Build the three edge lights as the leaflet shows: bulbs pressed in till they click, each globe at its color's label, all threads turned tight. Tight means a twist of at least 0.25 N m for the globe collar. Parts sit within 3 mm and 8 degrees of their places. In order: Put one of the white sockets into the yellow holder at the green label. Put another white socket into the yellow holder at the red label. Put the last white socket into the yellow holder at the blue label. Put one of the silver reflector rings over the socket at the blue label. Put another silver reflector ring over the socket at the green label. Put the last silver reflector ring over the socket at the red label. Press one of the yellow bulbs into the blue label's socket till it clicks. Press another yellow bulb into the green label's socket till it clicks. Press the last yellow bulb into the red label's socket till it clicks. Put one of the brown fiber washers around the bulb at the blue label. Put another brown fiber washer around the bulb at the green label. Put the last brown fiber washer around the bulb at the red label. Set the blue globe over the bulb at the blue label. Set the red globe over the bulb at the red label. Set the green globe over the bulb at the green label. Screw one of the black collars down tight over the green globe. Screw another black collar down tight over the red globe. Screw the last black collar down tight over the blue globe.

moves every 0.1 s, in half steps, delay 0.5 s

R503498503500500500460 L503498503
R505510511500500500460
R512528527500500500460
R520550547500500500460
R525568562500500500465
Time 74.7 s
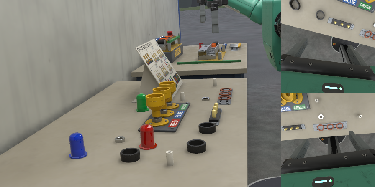C513 R570515669500600500520500598110e593474757 L562520565500600501520499598110e629478501

R527578570e526546572
R530584573e533550576 L503498500
R530582573e536554573
R532584575500500500500e542556571
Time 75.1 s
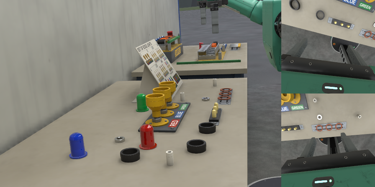C513 R571519672500600501520499598058e594476760 L561520565501600501520499598110e629478501

R529584574
R530584576
R529584574
R530584573
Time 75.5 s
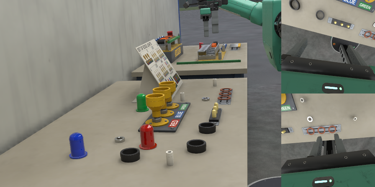C513 R577538689500600500520500598034e601488778 L562520565501600501520499598110e629478501

R529584572e566550553
R529584572
R526588566
R524594557
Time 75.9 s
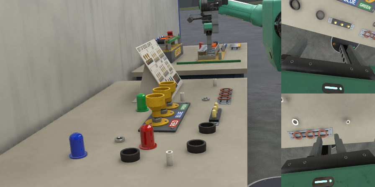C513 R583556704500600500520500598034e612501792 L561520565501600501520499598110e629478501

R517584542
R512568524500500500500
R507542510
R503518503
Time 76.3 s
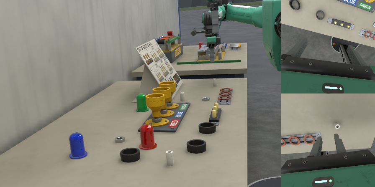C513 R589574719500600500520500598034e627512803 L562520565501600501520499598110e629478501

hold
hold
hold
hold
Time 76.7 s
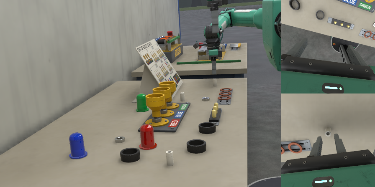C513 R591589725500600500520500598034e633520806 L561520565501600501520499598110e629478501

hold
R503496500
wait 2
R501500501
R500512500e494500497
R500524497e492504497 Le499502501
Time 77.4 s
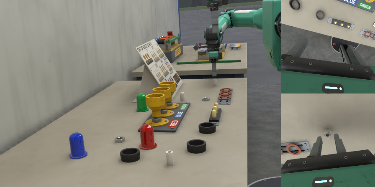C513 R591589724500600500520500598034e633520806 L561520565501600501520499598110e629478501

R501530499
R503532500
R503528500
R501520499
hold
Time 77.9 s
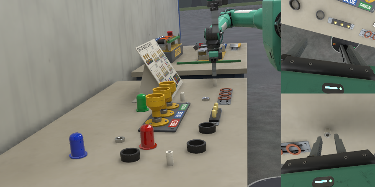C513 R591591724500600500520500598034e632521805 L562520565500600501520499598110e629479501

hold
hold
R503500500500500500482 L503498500500500500460
L503498500500500500460
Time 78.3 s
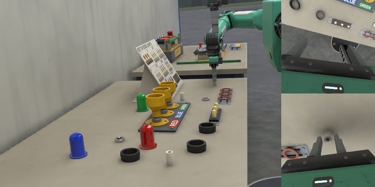C513 R591597724500600500520500598034e632523805 L561520565501600501520499598110e629479501

L503498500500500500460
R501498501 L503498500500500500460
L503498500500500500465
hold
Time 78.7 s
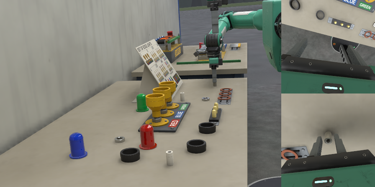C513 R591598724500600500520500598028e631523805 L562520565501600501520499598109e629479501

hold
hold
R500488497 L496506493500498500500
R496468493 L487518477500496500500
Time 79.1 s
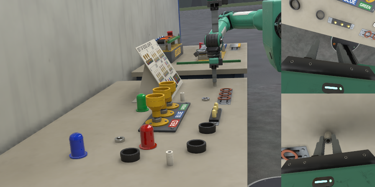C513 R591598724500600500520500598019e631523805 L562520565501600501520499598034e629479501

R485450478 L473532457500492500500
R470438457 L461546438499488501500
R457438436e418468456 L453556426499486501500
R446444425e407466448 L450560423500486500500
R442452420e406470438 L450560421500486500500
R443460419e413476436 L452558422499484501500
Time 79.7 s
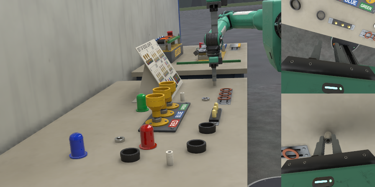C513 R591595724500600500520500598019e631522805 L560522563501600501519499598034e628480500

R443464419e417480429 L453558424499484501500
R442464420e424480428 L451556425499484501500
R440466419e429484424 L450558423499486501500
R440468416e433486420 L452560422499486501500
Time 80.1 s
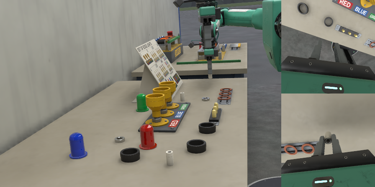C513 R580582710500600500520500598019e611514793 L549534547501600501508499600034e626494495

R440468416499500501500e440482419 L450558423499486501500
R440472416 L450556423499484501500
R439472417 L450556423499484501500
R439474417 L450556426499486501500
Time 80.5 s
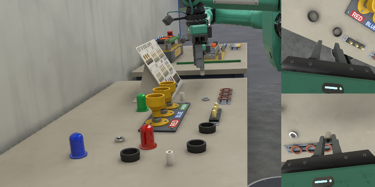C513 R567574693501600500520500598019e595510778 L538547531501600501497499600034e623502494

R439476417 L450558426499486501500
R439480417 L451560428500484503500
R439480415 L453566432500484503500
R439482415 L457572439500486503500
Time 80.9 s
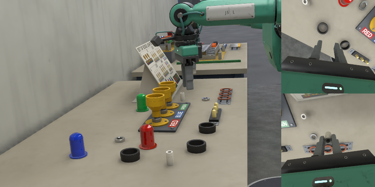C513 R556569677500600500520500598019e585507765 L528559516501600501488500599034e619502495

R439488415 L466568455499488501500
R438494416 L480558475499490501500
R444506423 L490538490500494503500
R455520441 L499516499
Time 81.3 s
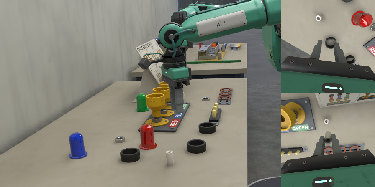C513 R540564657501600500520500598019e574506741 L517574498501600501475500597034e606498500

R470532459
R485538481 L503496506499500501500
R496532496 L503496503
R501516501
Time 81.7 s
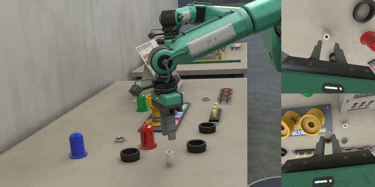C513 R527562639501600500520500598019e570507719 L511588489501600500468500595034e597501504

hold
L504496502
R503498503
hold
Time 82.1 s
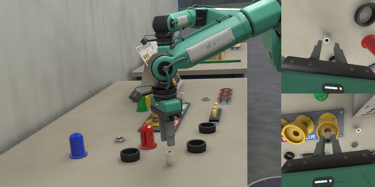C513 R521568631500600500520500598019e570511711 L510589489500600500467500594034e597501504

hold
R504498504 L506494503
hold
L506494503
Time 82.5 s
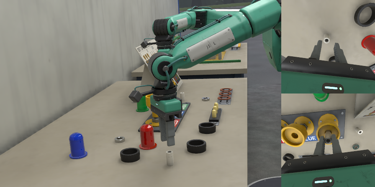C513 R521570631500600500520500598019e569512711 L510589489500600500467500594034e597501504

hold
hold
hold
R501500501
R499502501
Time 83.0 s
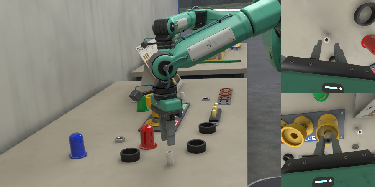C513 R521570632500600500520500598019e569512712 L510589489500600500467500594034e598501504

R499504501
R501506501
R504508502
R504510502
R504510502
R503512503
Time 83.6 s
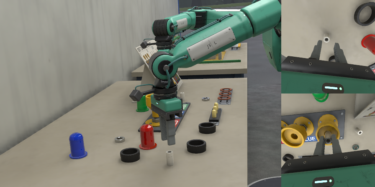C513 R520571632500600500520500598019e569512711 L511589489500600500467500594034e598501504

R501508501
R501508501
R503508503
R503508503
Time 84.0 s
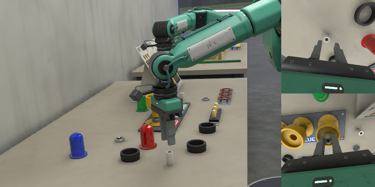C513 R521573632500600500520500598019e569514711 L511589489500600500467500594034e598501504

R503506503
hold
hold
R503498503500500500515
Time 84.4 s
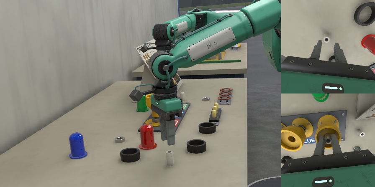C513 R521575632500600500520500598019e569515711 L510589489500600500467500594034e598501504

hold
hold
hold
hold
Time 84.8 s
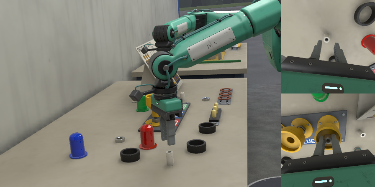C513 R521576632500600500520500598019e569516711 L510589489500600500467500594034e598501504

R501480501 L504500499
R503454503500498500500 L504506493
R510440510500492500500 L504516493
R519440520500486500500 L506524497
R536456541500480500500 L503528503
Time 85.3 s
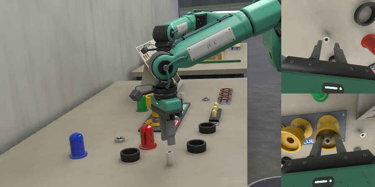C513 R521577632500600500520500598034e569516711 L510589489500600500467500594034e598501504

R552470561500478500500e509476577 L503530503
R556482565500480500500 L503524503
R549486558500482500500 L503518503
R533492535500488500500 L501510501
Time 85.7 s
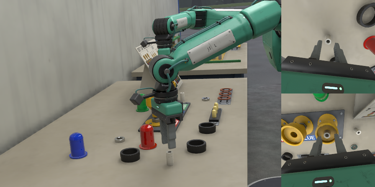C513 R522567634500600500515500599034e570510714 L511593488500600500467500594034e597502504

L503502500
R504500502
hold
L504496502500500500482
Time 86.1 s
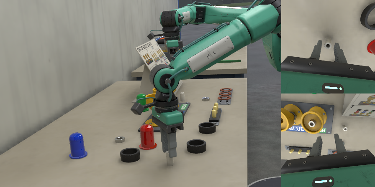C513 R531562644499600500502500600034e571506726 L511598488500600500467500594034e595503505

hold
R503498503
hold
L503496503
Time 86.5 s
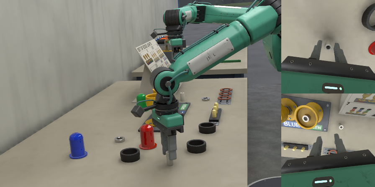C513 R534562647500600500498500600034e572506732 L511599488500600500467500594034e595504505

L503482506
L502460511
L502440531
L501428557
L499430578
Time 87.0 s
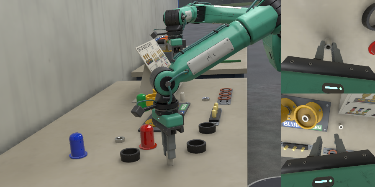C513 R534562647500600500498500600034e572506732 L511599488500600500467500594019e595504505

L499436592
L498446598
L497452599
L498456600e479456528
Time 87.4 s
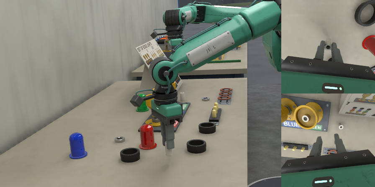C513 R534562647500600500498500600034e572506732 L510591492500600500467500594019e597502504

L498456603500500500500e475456532
L498460603
L497462605
L495466603
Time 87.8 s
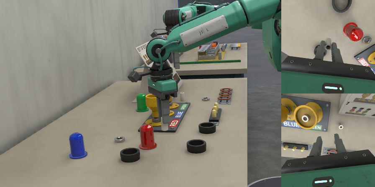C513 R534562647500600500498500600034e572506732 L509578513500600500467500594019e598493506

L495468606
L497472607
L497474607
L497480607
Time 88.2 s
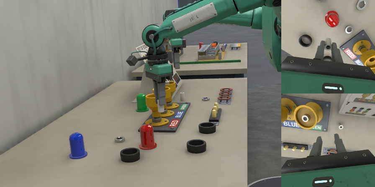C513 R534562647500600500498500600034e572506732 L509571532500600500467500594019e596486510

L495488606
L497504593
L498520574
L500534544
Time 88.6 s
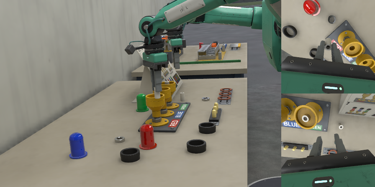C513 R534562647500600500498500600034e572506732 L507564557500600500467500594019e588476521

L501538521
L501528507
hold
L503498500499500501500
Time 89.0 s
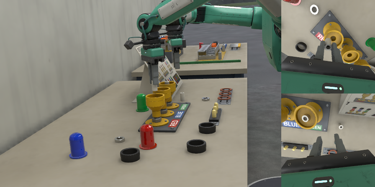C513 R534562647500600500498500600034e572506732 L506565576501600500467500594019e580472531

hold
hold
L503500500
L503502497
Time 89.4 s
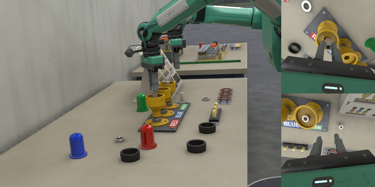C513 R534562647500600500498500600034e572506732 L506572579501600500467500594019e577474533

L506504497
L504506499
L503508500
L501508501
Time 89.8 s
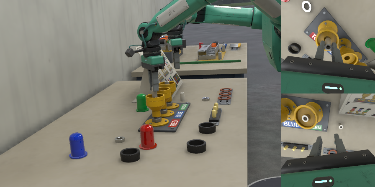C513 R534562647500600500498500600034e572506732 L506571579500600500467500594019e577474533

L501508501
L501510501
L504510502
L504508502
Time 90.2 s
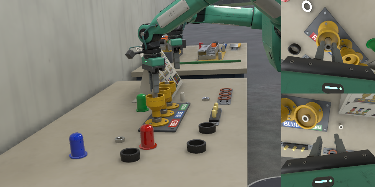C513 R534562647500600500498500600034e572506732 L506573578500600500467500594019e577475533

L501508501
L501508501
L501506501
hold
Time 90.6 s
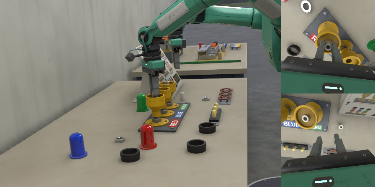C513 R534562647500600500498500600034e572506732 L506576578500600500467500594019e576476533

hold
hold
hold
hold
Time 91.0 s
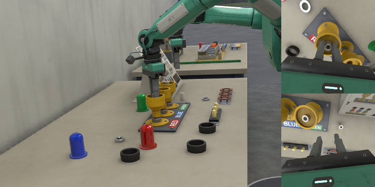C513 R534562647500600500498500600034e572506732 L506578578500600500467500594019e575476533

hold
hold
L503498500500500500515
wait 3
L503494503
L503478503
L503460503500504500500
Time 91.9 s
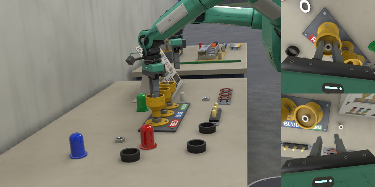C513 R534562647500600500498500600034e572506732 L506578578500600500467500594033e575477533

L504446502500514500500
L503442500500522500500
L503448500500522500500
L501460501500518500500
L503478503500510500500
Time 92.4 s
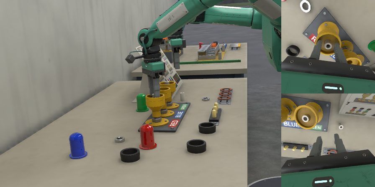C513 R534562647500600500498500600034e572506732 L506576578500600500467500594034e576476533

hold
hold
hold
B500502500
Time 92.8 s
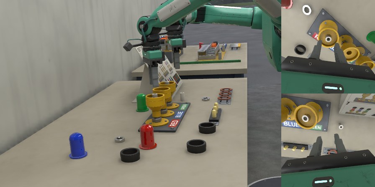C513 R534562647500600500498500600034e572506732 L506564578500600500482500598034e580473531

B500507499
B499514499
L503498497 B498522498
B498528498
B498535497
B498541497
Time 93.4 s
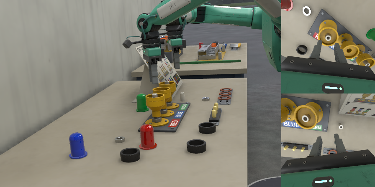C513 R534562647500600500498500600034e572506731 L506564578500600500483500599034e579473530

B497546496
B497552496
B497557496
B497561496
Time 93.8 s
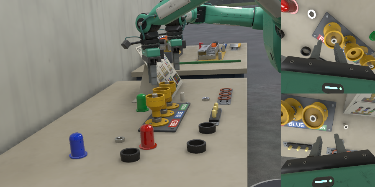C513 R533562640500600500499500600034e571506724 L505563571500600500484500599034e578473523

B496564495
B496567495
B496570494
B496573494
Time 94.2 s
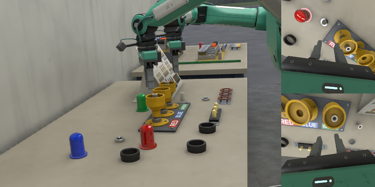C513 R530562620500600500500500600034e569506700 L501563551500600500485500599034e573473500

B496574494
B496574495
B496574495
B496574494
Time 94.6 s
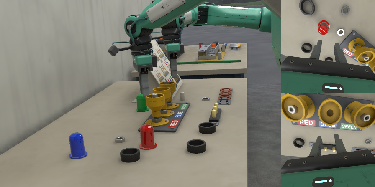C513 R525562595500600500501500600034e566506674 L495564527500600500486500599034e567473473

B496572494
B496570495
B496567495
B496564495
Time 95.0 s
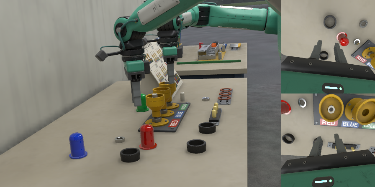C513 R520562570500600500503500600034e563506653 L490564502500600500488500599034e561473452

B496560495
B497556496
B497551496
B498546497
